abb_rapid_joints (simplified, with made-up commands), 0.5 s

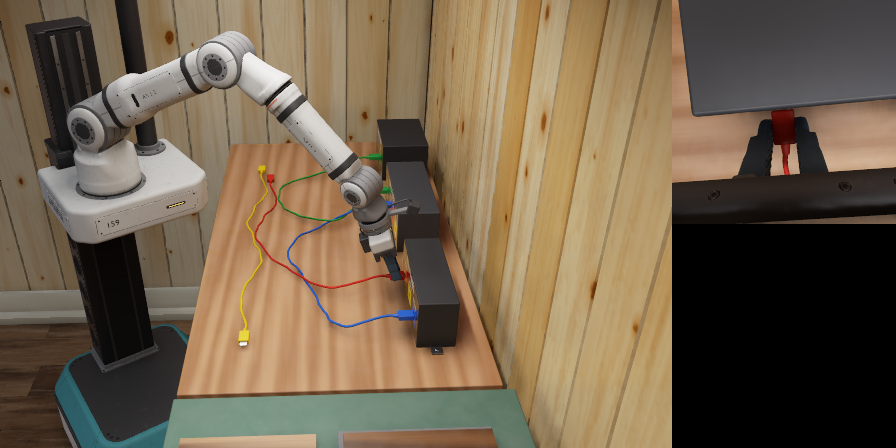R joints -33 57 77 17 29 -38, 645 415 57, 18 29 -94, 84 -55 0, 20. Torso joints 539. Base. Camera 1619 -412 935, -71 49 -51, 57 82 0
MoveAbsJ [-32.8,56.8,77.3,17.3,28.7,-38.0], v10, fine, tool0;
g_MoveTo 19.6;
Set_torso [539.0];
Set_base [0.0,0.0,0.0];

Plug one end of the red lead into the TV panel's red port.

MoveAbsJ [-33.5,58.9,73.0,15.9,30.6,-35.9], v40, fine, tool0;
g_MoveTo 0.0;
Set_base [0.1,0.0,0.0];
